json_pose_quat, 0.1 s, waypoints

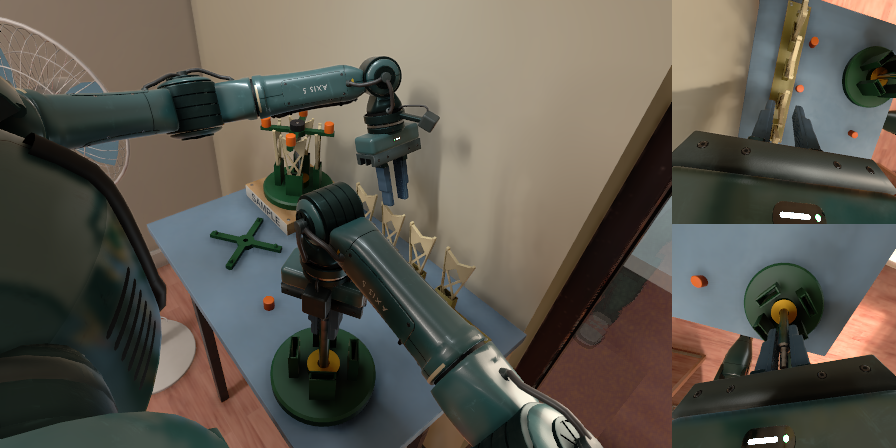R 357 10 930, 0 0 -100, 49 -87 0, 15. L 610 126 987, -1 -36 -93, -100 3 0, 26. Base. Camera 120 -270 1430, 51 58 -64, 77 -63 4
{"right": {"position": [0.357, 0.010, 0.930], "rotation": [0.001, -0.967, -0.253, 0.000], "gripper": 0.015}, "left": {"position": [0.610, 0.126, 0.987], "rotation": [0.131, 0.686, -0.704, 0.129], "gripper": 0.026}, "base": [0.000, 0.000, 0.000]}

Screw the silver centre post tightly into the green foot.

{"right": {"position": [0.357, 0.010, 0.926], "rotation": [0.001, -0.996, 0.094, 0.001], "gripper": 0.008}, "left": {"position": [0.610, 0.126, 0.986], "rotation": [0.129, 0.686, -0.704, 0.129]}}
